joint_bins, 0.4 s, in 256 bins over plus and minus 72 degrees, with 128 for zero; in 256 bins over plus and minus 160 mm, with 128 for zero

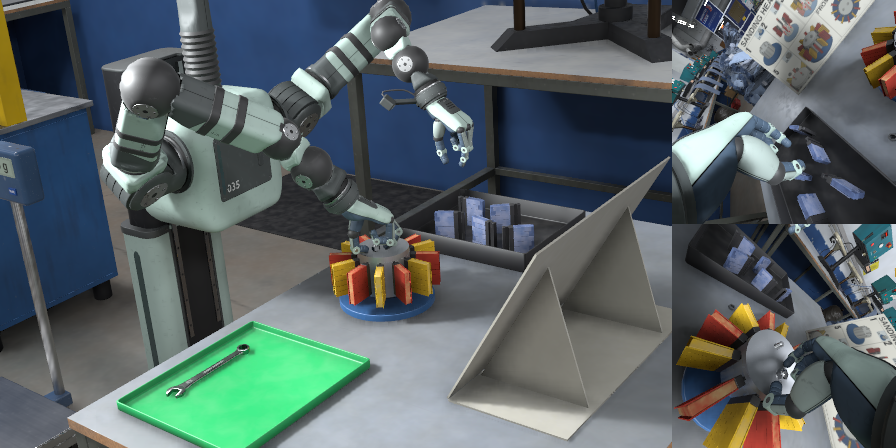R joints 140 23 42 120 19 -2 -45, 458 -37 101, 1 0 -100, 65 76 1, 14, tips 14 21 90, 14 59 91, 6 36 61, -8 34 54. L joints 150 56 57 128 71 -2 -23, 446 245 180, 0 1 -100, -100 4 0, 14, tips 13 -21 104, 13 -57 105, 5 -37 63, -8 -28 56. Torso joints 597. Base. Camera 1416 -1277 784, -60 71 -37, 79 61 -9

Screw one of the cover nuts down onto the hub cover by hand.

116 122 121 95 103 64 58 38 128 128 129 128 128 129 128 128 129 128 128 129 128 128 128 128 128 128 128 43 128 128 128 128 128 128 128 128 128 128 128 128 128 128 128 128
